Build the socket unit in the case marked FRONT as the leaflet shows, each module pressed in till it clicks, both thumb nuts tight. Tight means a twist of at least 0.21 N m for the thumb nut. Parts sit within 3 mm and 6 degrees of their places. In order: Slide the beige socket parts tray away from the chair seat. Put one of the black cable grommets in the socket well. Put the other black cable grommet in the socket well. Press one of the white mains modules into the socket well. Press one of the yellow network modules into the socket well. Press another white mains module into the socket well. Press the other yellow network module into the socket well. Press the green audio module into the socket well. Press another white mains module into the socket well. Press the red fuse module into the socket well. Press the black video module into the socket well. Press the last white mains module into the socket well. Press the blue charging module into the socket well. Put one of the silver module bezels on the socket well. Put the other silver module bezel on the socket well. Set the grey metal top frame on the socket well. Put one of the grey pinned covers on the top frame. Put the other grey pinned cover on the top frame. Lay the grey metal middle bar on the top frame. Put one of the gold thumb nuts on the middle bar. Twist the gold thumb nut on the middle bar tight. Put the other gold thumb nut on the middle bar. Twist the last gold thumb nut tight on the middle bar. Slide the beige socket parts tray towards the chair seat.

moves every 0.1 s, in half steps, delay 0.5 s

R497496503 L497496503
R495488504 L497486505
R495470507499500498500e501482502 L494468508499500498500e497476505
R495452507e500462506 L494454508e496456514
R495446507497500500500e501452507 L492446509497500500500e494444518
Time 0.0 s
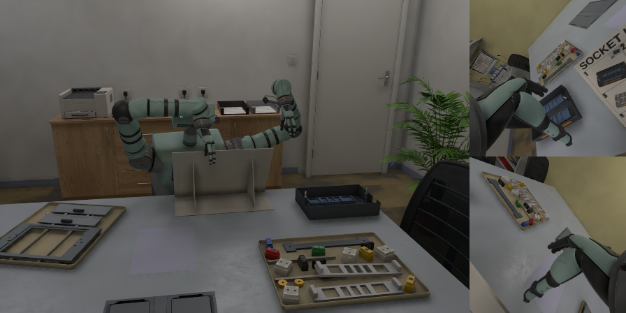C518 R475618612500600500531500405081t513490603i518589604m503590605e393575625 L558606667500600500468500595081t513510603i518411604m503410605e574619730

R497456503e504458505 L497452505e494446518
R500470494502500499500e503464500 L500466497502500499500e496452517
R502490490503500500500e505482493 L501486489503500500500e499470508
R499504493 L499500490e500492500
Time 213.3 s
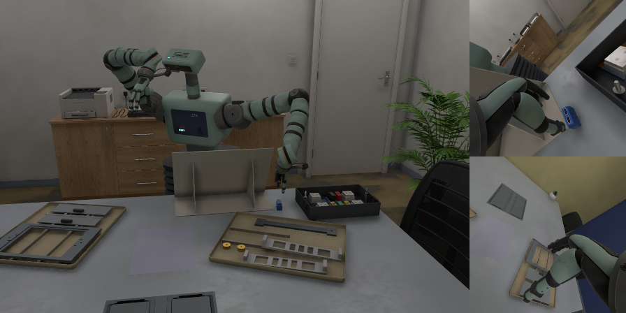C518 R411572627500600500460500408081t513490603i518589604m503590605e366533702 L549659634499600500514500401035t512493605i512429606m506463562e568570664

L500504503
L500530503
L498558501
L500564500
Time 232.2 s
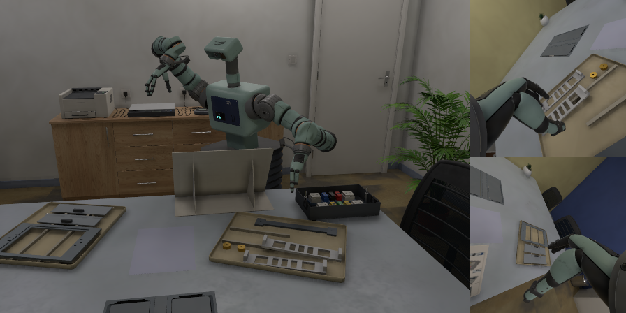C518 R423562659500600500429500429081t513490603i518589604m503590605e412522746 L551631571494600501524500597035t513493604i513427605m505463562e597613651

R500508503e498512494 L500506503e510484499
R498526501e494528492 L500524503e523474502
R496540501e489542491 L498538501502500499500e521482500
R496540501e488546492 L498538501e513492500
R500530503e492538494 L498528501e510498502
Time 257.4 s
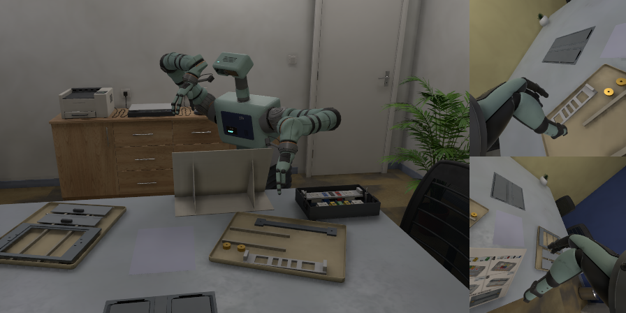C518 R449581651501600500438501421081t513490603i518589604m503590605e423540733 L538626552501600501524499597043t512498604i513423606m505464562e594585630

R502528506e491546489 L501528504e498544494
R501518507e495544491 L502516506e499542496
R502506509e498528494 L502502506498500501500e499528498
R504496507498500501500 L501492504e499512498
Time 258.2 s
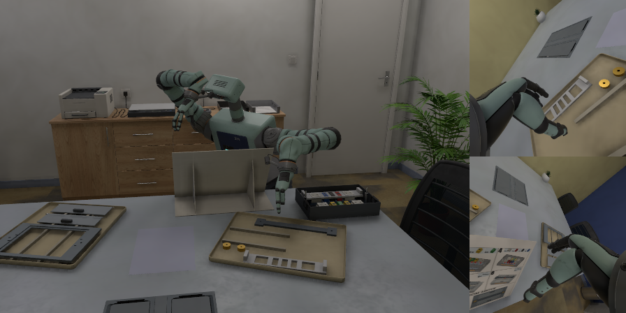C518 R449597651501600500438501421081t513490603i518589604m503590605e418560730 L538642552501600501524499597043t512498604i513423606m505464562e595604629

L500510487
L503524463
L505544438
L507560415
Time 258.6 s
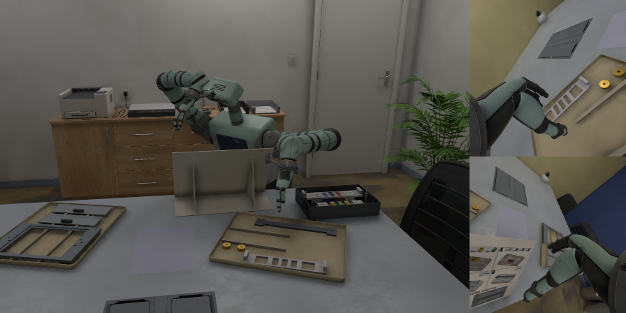C518 R450596652500600500438500421081t513490603i518589604m503590605e419560731 L539640553500600500524500597043t512498604i513423606m505464562e596604629

L508562411
L506552424
L504532452
L501512483
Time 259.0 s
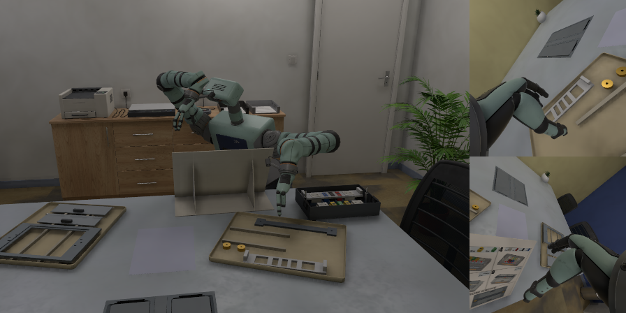C518 R450596652500600500438500421081t513490603i518589604m503590605e419560730 L539643549500600500524500597043t512498604i513423606m505464562e594607627

hold
hold
L500498503
L500502503t500495500i500505500
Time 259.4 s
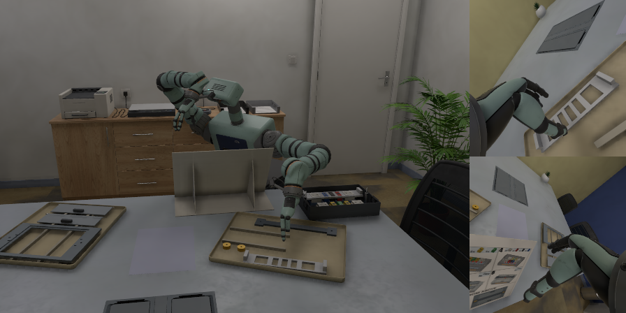C518 R450597651500600500438500421081t513490603i518589604m503590605e419560730 L540656530500600502524498597043t512498604i513423606m505464562e582619617

L500506506t500489500i500510500
L501508510t500489500i500511500
L501510510t500490500i500511500
L502508509t500491500i500511500
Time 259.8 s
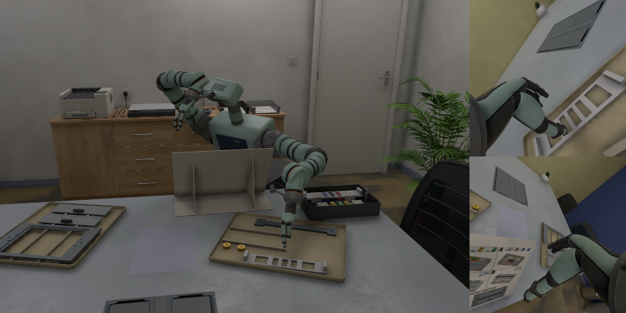C518 R450596652500600500438500421081t513490603i518589604m503590605e419560731 L541658528500600500524500597043t512498604i513423606m505464562e580621616

L502510509t500491500i500511500
L501510510t500492500i500506500
L499510508t501500500i500504499
L501510507t501494499i501509498m500500499
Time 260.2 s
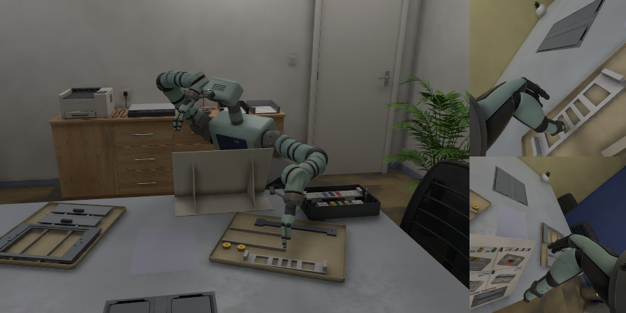C518 R450597652500600500438500421081t513490603i518589604m503590605e419560730 L540660528500600500524500597031t513490605i513431606m505464562e581621617

L501510510t500497500i500501500m500500501
L501508510t500494499i500505499m500499500
L502508509t499500501i499497501m500500501
L502510509
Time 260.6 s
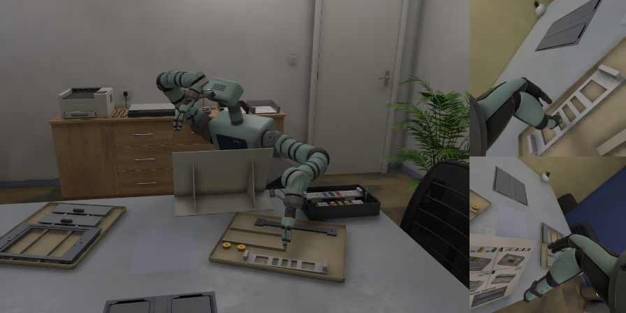C518 R450597652500600500438500421081t513490603i518589604m503590605e419560730 L541663530500600500524500597015t512481605i513443606m505464562e583621617

L499510508t500501500
L501510507
L502510509
L502512509
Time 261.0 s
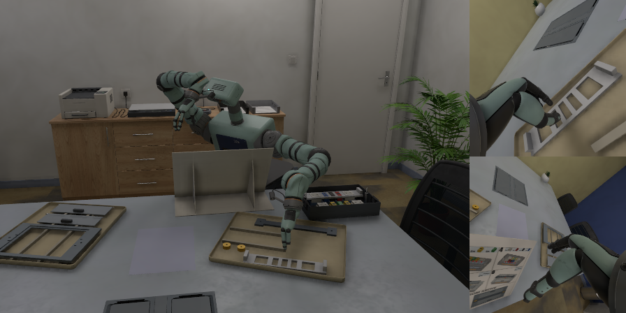C518 R450597652500600500438500421081t513490603i518589604m503590605e419560730 L541666531500600500524500597009t513477604i513447605m505464562e584622618

L499516508
L500524506
L501532504
L500530503
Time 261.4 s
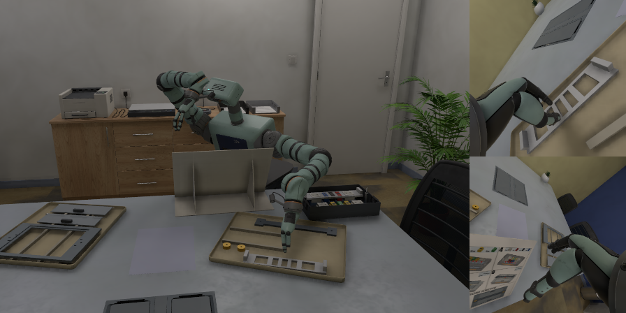C518 R450597652500600500438500421081t513490603i518589604m503590605e419560730 L541669532500600500524500597010t513477604i513445606m505464563e585622619

L500522503
L500510503
L501502504
L502498509
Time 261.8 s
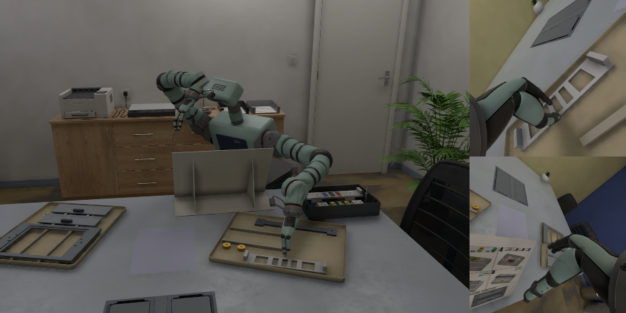C518 R450597652500600500438500421081t513490603i518589604m503590605e419560730 L541674533500600500524500597010t513477604i513445606m505464563e586623619

L503498516
L505498522
L505498525i500502499
L504498520
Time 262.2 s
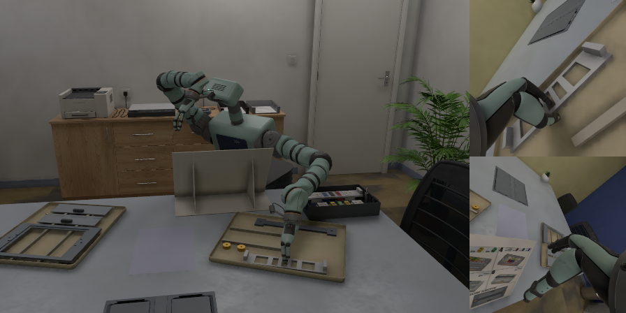C518 R450597652500600500438500421081t513490603i518589604m503590605e419560730 L541680533500600500524500597010t513477604i513445606m505464563e586626619

Li501504499
L500488506
L500468503
L498454494i500503499
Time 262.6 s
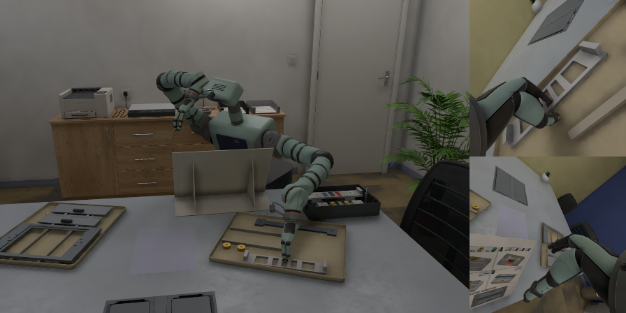C518 R450597652500600500438500421081t513490603i518589604m503590605e419560730 L542680535500600500524500597011t513477604i512443606m505464563e588624620

L494456484i499500500
L492462472
L491466468
L492474475
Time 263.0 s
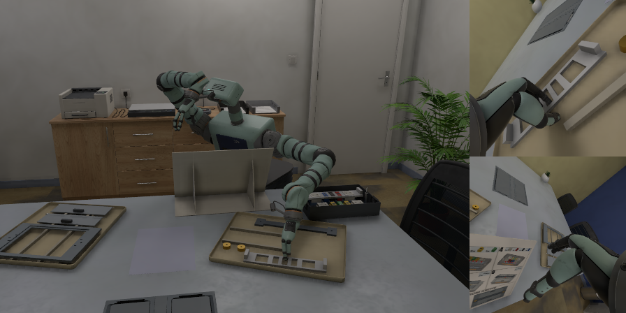C518 R450597652500600500438500421081t513490603i518589604m503590605e419560730 L543679537500600500524500597011t513477604i513444605m505464563e590623621

hold
hold
L503494503
hold
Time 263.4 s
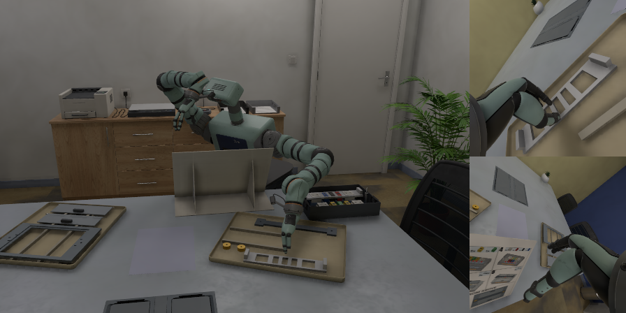C518 R450597652500600500438500421081t513490603i518589604m503590605e419560730 L542671534500600500524500597010t513477604i513445605m505464563e586622619

hold
L500500503t500506500i500493500
L500502503t500512500i500488500
L500502503t500517500i500483500
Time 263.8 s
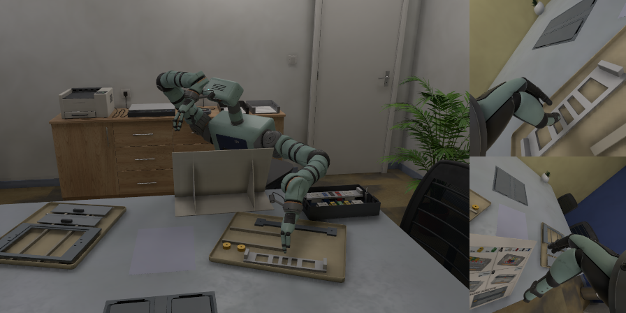C518 R450597652500600500438500421081t513490603i518589604m503590605e419560730 L541668530500600501524499597010t513477604i513445605m505464563e583623617

L500502503t500517500i500483500
L500502503
L500504503t500507500
L500504503
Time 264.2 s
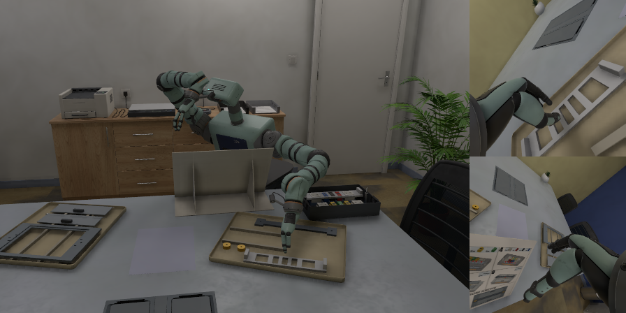C518 R450597652500600500438500421081t513490603i518589604m503590605e419560730 L541668530500600500524500597011t513478604i512444605m505464563e583623617

L500502503500498500500
L500502503
L500502503
L500502503
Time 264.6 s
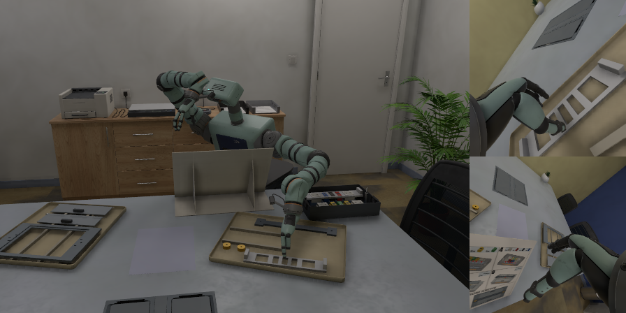C518 R450597652500600500438500421081t513490603i518589604m503590605e419560730 L541670530500600500524500597039t513495604i512425605m505464563e583624617

L500502503
L500502503
L500504503
L498508504
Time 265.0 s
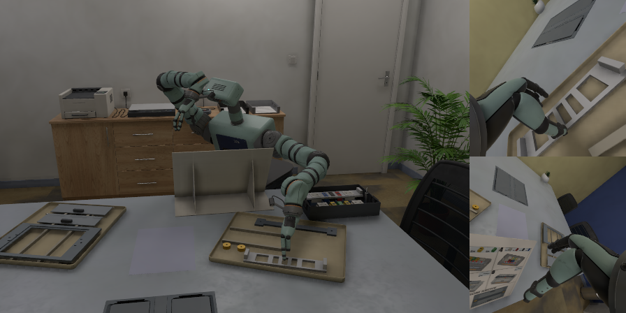C518 R450597652500600500438500421081t513490603i518589604m503590605e419560730 L541671530500600500523500597043t513499604i513423605m505464563e583625617

L501514504
L501524504
L500532503
L500520503
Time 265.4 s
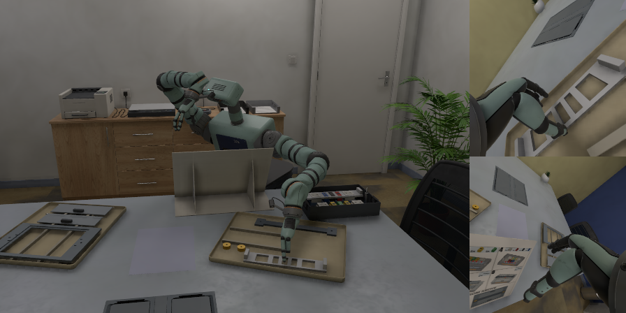C518 R450597652500600500438500421081t513490603i518589604m503590605e419560730 L541673529500600500523500597043t513499604i513423605m505464563e583625617

L500504503
hold
hold
Lt500497500i500503500
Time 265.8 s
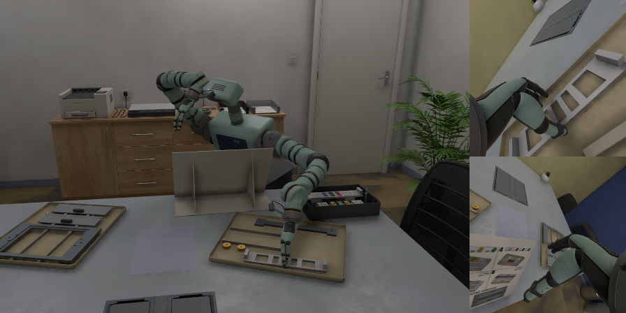C518 R450597652500600500438500421081t513490603i518589604m503590605e419560730 L541677530500600500524500597043t513499604i513423605m505464563e583627617

L500496503t500494500i500506500
hold
Li500506500
L500498506t500501500i500506500
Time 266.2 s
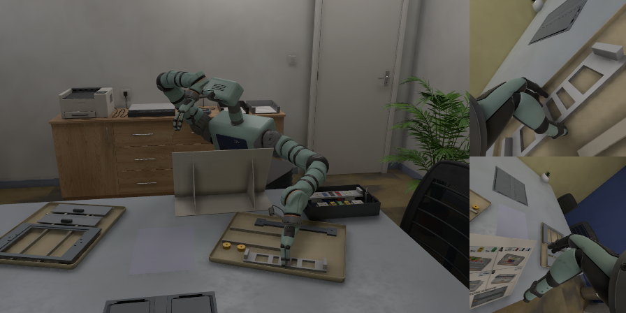C518 R450597652500600500438500421081t513490603i518589604m503590605e419560730 L541680530500600500523500597043t513499604i513423605m505464563e582628617

Li500506500
Lt500501500i500502500
Lt500493500i501508500m500500499
Lt501485499i502515499m500500497
L500492503t501481498i502520498
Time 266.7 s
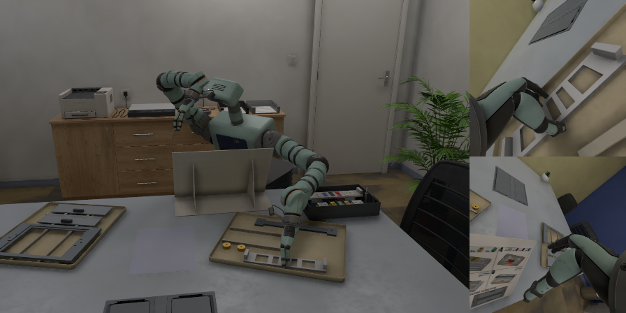C518 R450597652500600500438500421081t513490603i518589604m503590605e419560730 L541680530500600500523500597037t513494604i512426605m505464563e582628617

L500468503m500500497
L500434503t501481498i501520498m500500497
L498400504
L497378505m500500497
L491372511500508500500
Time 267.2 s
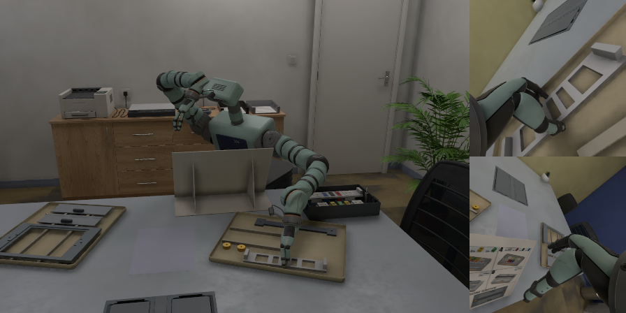C518 R450597652500600500438500421081t513490603i518589604m503590605e419560730 L541680530500600500523500597034t513492604i513429605m505464561e582628617

L482376516500516500500
L476380521500520500500m500500498
L471382525500524500500
L468380527500526500500
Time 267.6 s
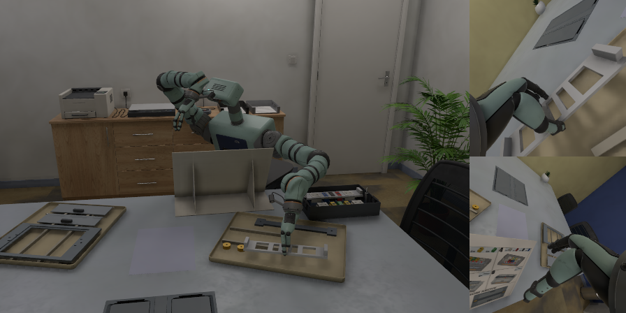C518 R450597652500600500438500421081t513490603i518589604m503590605e419560731 L540665530500600500523500597034t513493604i512430605m505463558e583624617

L467380526500524500500m500499498
L467380526500524500500
L468384527500524500500
L473400523500520500500
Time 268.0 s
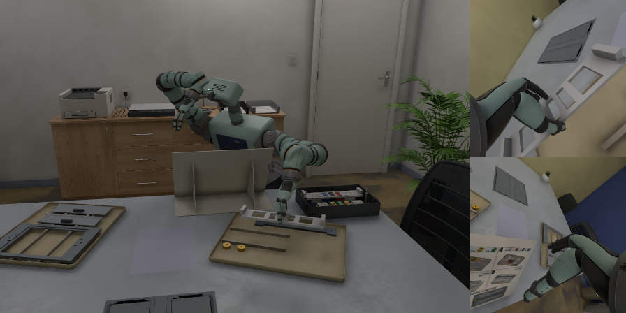C518 R450597652500600500438500421081t513490603i518589604m503590605e419560730 L536638533500600500535500594034t513493605i512430605m505463555e580616617

L480424520499516498500
L488458513
hold
L500496503500500500500
